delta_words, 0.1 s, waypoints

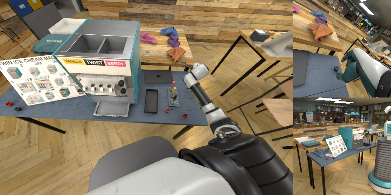R 352 514 567, 4 95 32, 49 -30 82, 24, tips 15 19 124, 15 74 125, 6 43 74, -10 40 66, -21 40 59. Base. Head -20 52. Camera 1364, 2 84 55, 100 -3 0

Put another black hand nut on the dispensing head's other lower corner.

R right 30 down 21 away 29 tipnear 11 cw 1 tipleft 1 close 1t499500500i501500500m500500500r500501499l500500499 B500499500 E497500
